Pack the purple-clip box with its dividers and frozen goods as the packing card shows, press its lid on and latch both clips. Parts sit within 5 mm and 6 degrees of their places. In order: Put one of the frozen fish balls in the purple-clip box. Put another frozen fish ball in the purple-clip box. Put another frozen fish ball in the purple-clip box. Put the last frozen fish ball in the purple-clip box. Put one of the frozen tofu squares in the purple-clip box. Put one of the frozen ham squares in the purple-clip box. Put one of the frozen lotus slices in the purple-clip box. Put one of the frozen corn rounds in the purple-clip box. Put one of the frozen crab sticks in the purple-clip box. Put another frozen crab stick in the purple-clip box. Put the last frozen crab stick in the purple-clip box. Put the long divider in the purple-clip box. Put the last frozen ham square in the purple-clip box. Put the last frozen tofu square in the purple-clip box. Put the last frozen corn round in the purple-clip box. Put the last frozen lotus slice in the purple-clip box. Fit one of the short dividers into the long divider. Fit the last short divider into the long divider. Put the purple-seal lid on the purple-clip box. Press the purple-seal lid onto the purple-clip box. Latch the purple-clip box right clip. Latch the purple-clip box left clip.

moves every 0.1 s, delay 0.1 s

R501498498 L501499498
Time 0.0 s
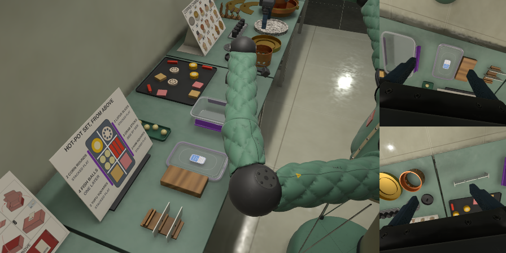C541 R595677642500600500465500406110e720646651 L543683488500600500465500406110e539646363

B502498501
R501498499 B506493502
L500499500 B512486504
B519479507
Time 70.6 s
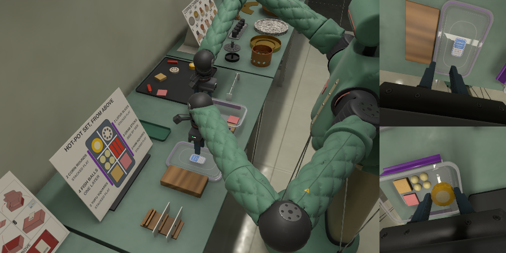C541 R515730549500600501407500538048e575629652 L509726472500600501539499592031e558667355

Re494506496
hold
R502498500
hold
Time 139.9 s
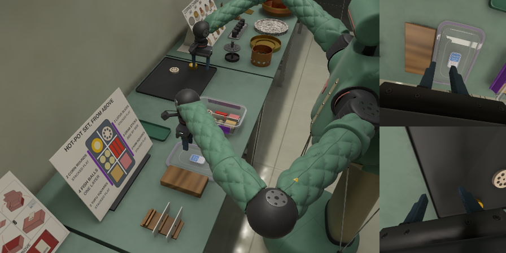C541 R514738640500600499408500539067e622648697 L498726477500600501539500592030e551665362

R485503551
R485503550
R486504546
R491509533
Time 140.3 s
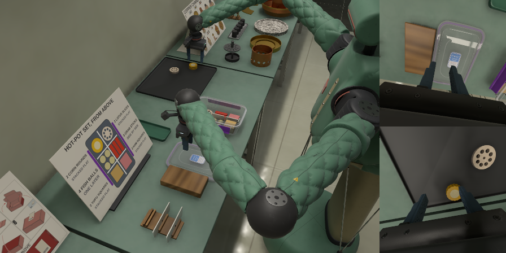C541 R507740662500600499408501539067e625652699 L498726477500600501539500592030e551665362

R495513521e490507497
R498509509
hold
hold
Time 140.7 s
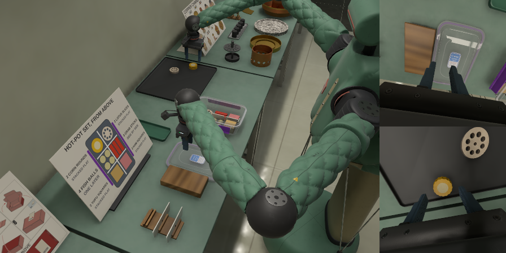C541 R505744670500600499408500539067e624654699 L498726477500600501539500592030e551665362

hold
hold
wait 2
R500498499
hold
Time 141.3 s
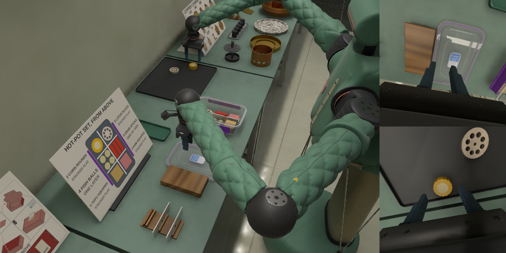C541 R505744670500600500408500539067e624654699 L498726477500600501539500592030e551665362

R501498499
hold
hold
R501507500
R501515500
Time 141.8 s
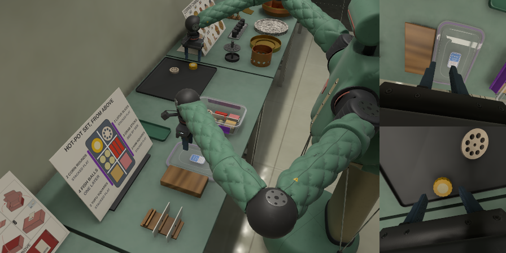C541 R505744669500600500408500539067e624654699 L498726477500600501539500592030e551665362

R501516500
R501514499
R502512499
R501509500
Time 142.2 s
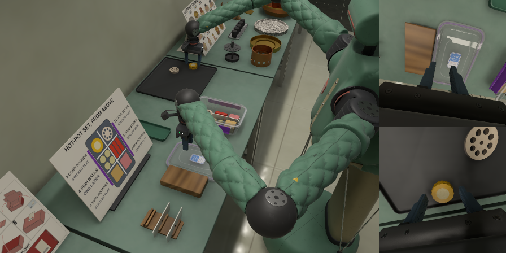C541 R505752669500600500408500539067e623657699 L498726477500600501539500592030e551665362

R501505500
hold
hold
R501498500500500500476
hold
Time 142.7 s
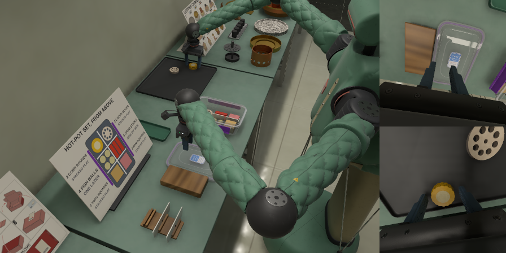C541 R505754669500600500408500539067e622658699 L498726477500600501539500592030e551665362

hold
hold
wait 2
R501497499500500500494
R501490499
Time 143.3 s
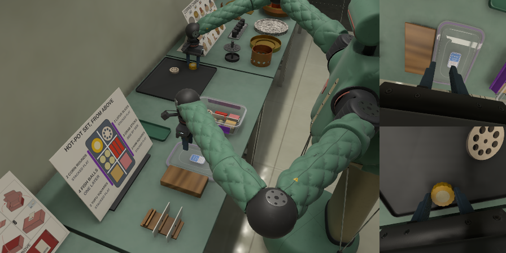C541 R505754669500600500408500539048e622658699 L498726477500600501539500592030e551665362

R501480499e496493497
R501467495e497487496
R502460488e495486495
R504467472e492488494
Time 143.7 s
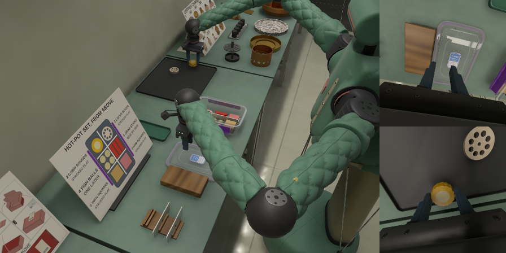C541 R505746669500600500408500539048e624654699 L498726477500600501539500592030e551665362

R505477457e486488491
R505488450
R505493448
R506495447500500500500
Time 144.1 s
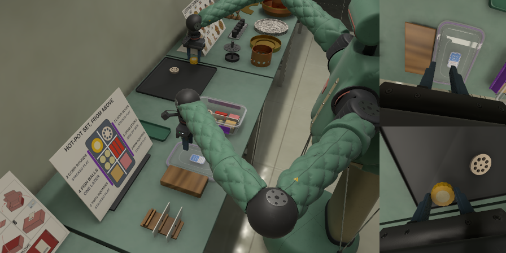C541 R506736652500600500408500539048e621649697 L498726477500600501539500592030e551665362

R506494447e475492485
R506494447e473491483
R506494446e472493482
R506494447e472493481
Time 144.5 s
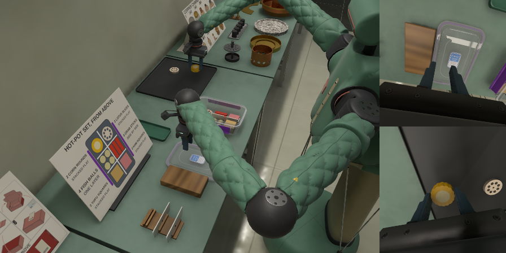C541 R508734629500600500408500539048e613644692 L498726477500600501539500592030e551665362

R506494449e472493480
R506494448e470494478
R506494448e470495477
R505494448e469495475
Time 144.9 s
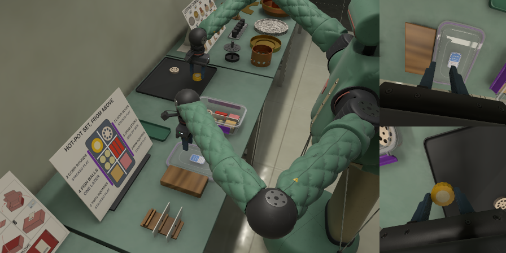C541 R510732605500600501408500539048e603640684 L498726477500600501539500592030e551665362

R506494448e469494473
R506494448e469495472
R506494448e469496470
R506495449e470496469
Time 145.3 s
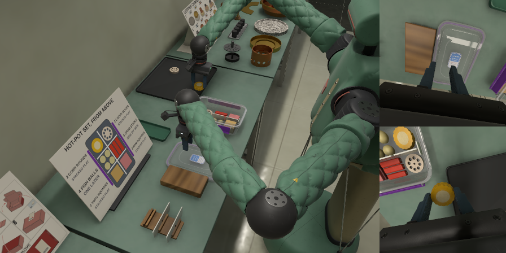C541 R512730582500600501408500539048e591636673 L498726477500600501539500592030e551665362

R506494450e471496468
R506494448e470496465
R506495450e471498464
R505503465e478503474
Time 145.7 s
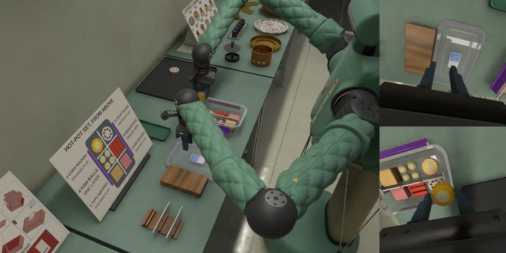C541 R514728559500600500408500539048e579632659 L498726477500600501539500592030e551665362

R503509479499499500500
R502507491
hold
hold
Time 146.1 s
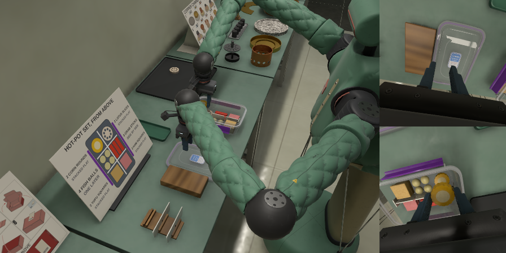C541 R515731548500600500408500538048e573632651 L498726477500600501539500592030e551665362

hold
hold
hold
R501499502
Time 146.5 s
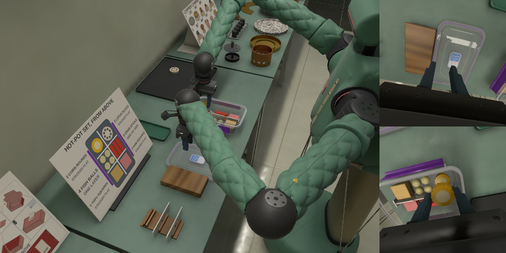C541 R515731547500600500407500538048e573632651 L498726477500600501539500592030e551665362

hold
hold
hold
hold
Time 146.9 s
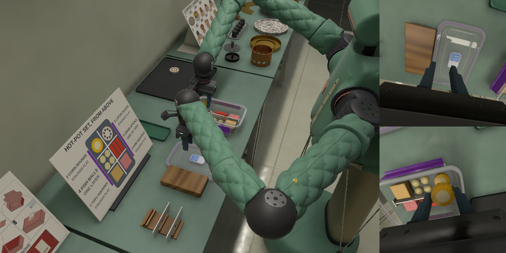C541 R515731548500600500407500538048e573632652 L498726477500600501539500592030e551665362

R502511500
R502525500
R501531500
R500529501
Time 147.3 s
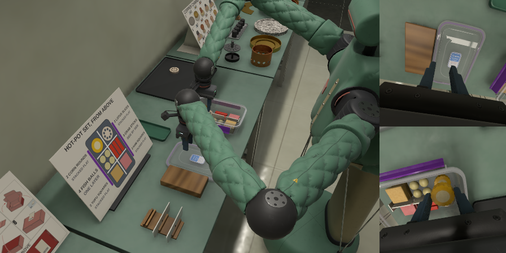C541 R515739548500600500407500538048e572635651 L498726477500600501539500592030e551665362

R501524501e490515494
R502517501
R502509500
R502503500500500501510
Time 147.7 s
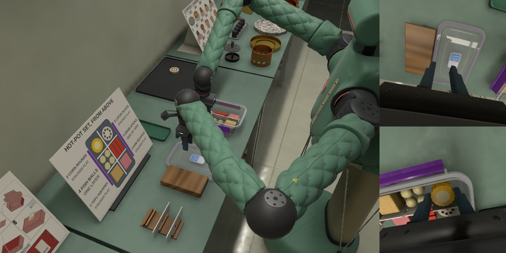C541 R515749548500600500407500538048e569641650 L498726477500600501539500592030e551665362

R501498501500500501503
hold
hold
hold
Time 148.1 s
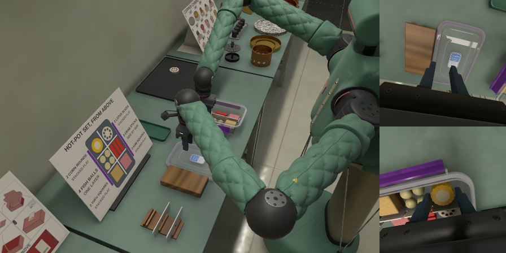C541 R515749548500600500407500538051e568641650 L498726477500600501539500592030e551665362

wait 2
R501488500
R501475501
R501462503
R499457508500500500521e510484505
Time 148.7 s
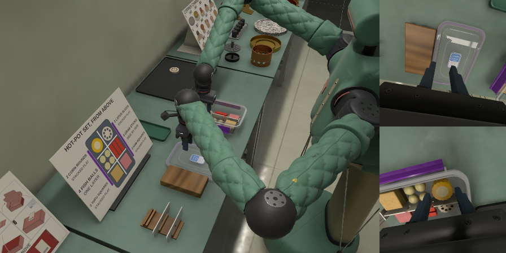C541 R515742548500600500407500538051e570639651 L498726477500600501539499592030e551665362

R493465523e514489512
R488480539e516500520
R486495548
R484502551
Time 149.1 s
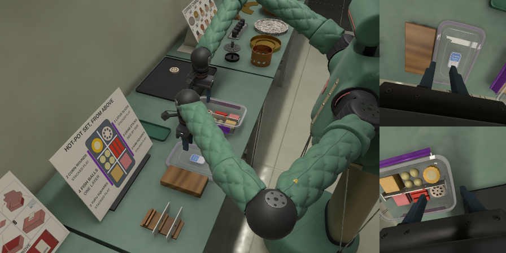C541 R511730560499600500407500538072e578633657 L498726477500600501539499592030e551665362

R484505550
R485505549e511513518
R485504549e511511516
R485504549e510513515
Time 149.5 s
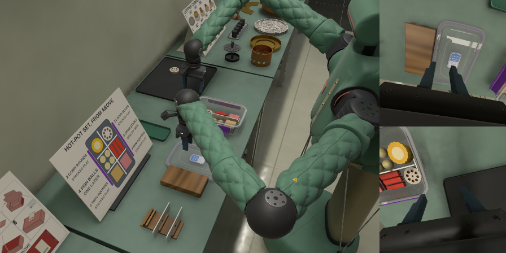C541 R504733582500600500407500538072e586638669 L498726477500600501539500592030e551665362

R484505550500501500500e509515514
R484505550e508515513
R485505549e505515510
R485505550e505513509
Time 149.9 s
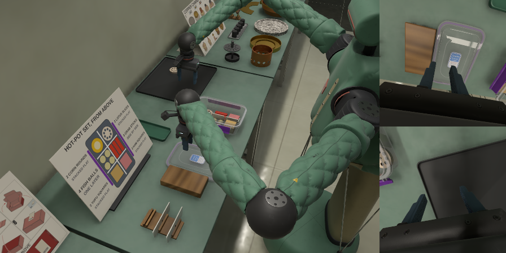C541 R496735603500600499408500539072e593642677 L498726477500600501539500592030e551665362

R485505549
R485504548
R485504548
R485505550
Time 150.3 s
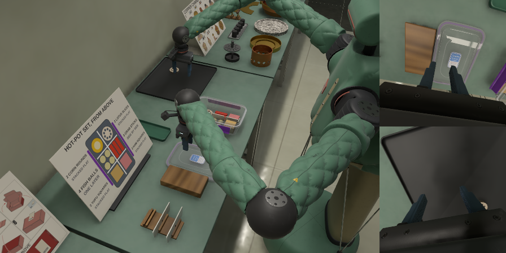C541 R489738625500600499408500539072e597647682 L498726477500600501539500592030e551665361

R484505551e497512501
R485504548
R485504548
R486506547
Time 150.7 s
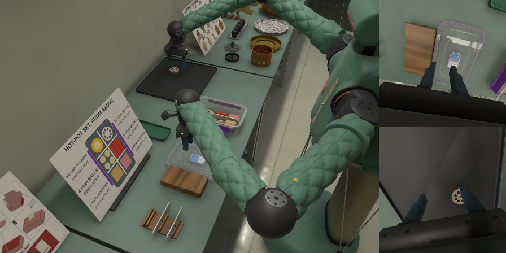C541 R482741647500600499408501539072e599651685 L498726477500600501539500592030e551665361

R490510535
R494513520
R498509508
R500502502
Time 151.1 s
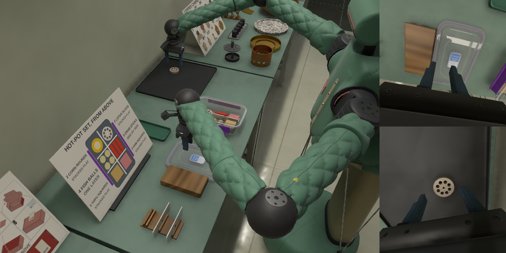C541 R478746660500600499408501539072e599656685 L498726477500600501539500592030e551665361

hold
hold
hold
hold
R501507500
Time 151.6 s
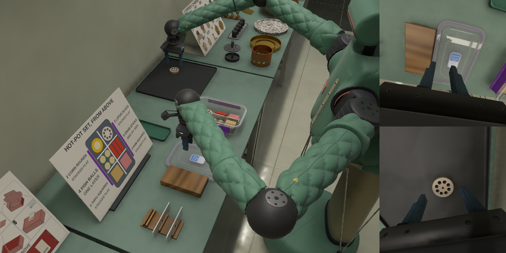C541 R478746660500600500408500539072e599657685 L498726477500600501539500592030e551665361

R501515500e490509494
R502517501
R501514501
R501512501
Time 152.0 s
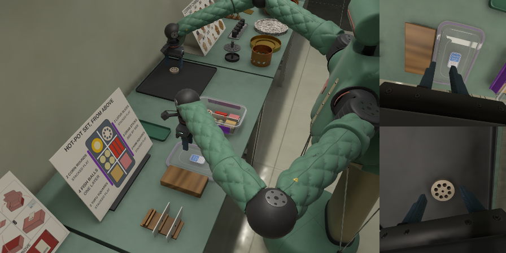C541 R478751660500600500408500539072e598658685 L498726477500600501539500592030e551665361

R501510500
R501505500
hold
hold
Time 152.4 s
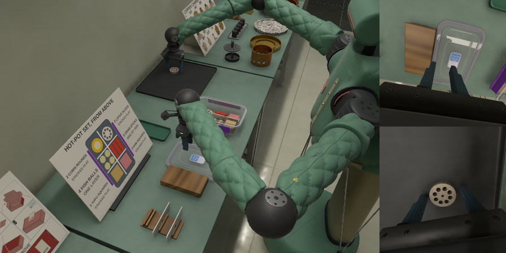C541 R478756660500600500408500539072e597661685 L498726477500600501539500592030e551665361

R502499500500500500473
hold
hold
hold
R501498500
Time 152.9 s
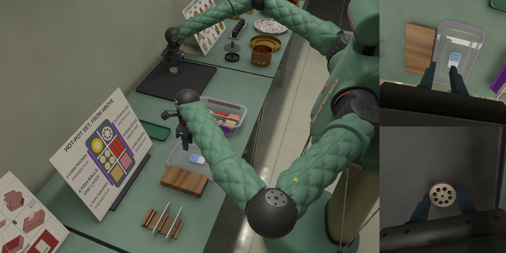C541 R478756660500600500408500539052e597661685 L498726477500600501539500592030e551665361

hold
hold
hold
R501499500500500500497
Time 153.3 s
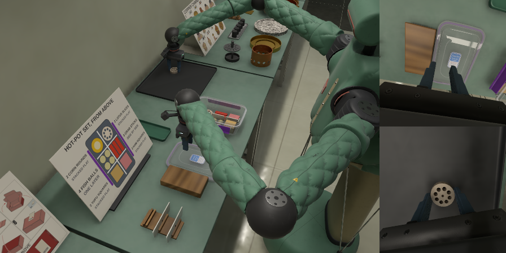C541 R478756660500600500408500539047e597661685 L498726477500600501539500592030e551665361

hold
hold
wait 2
R501490500
R501480500
